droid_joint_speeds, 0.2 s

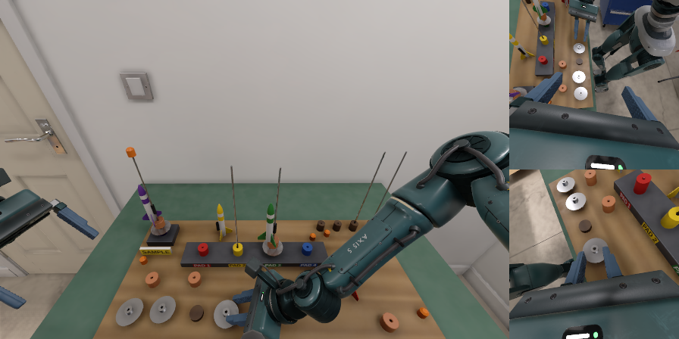R joints 94 18 -139 124 -4 -29 -86, 312 39 65, 18 68 -71, 97 -26 -1, 31. L joints 96 92 -96 111 135 -88 92, 310 321 258, -19 -68 -70, -96 26 1, 110. Torso joints 412. Base. Head 0 35. Camera 117 -1 577, 82 -1 -57, -1 -100 0

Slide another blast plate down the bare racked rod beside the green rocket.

[-0.19, -0.19, 0.06, -0.26, 0.00, 0.00, 0.02, 0.71, 0.00, 0.00, 0.00, 0.00, 0.00, 0.00, 0.00, 0.00, 0.000, 0.000, 0.000, 0.00, 0.00, 0.00]
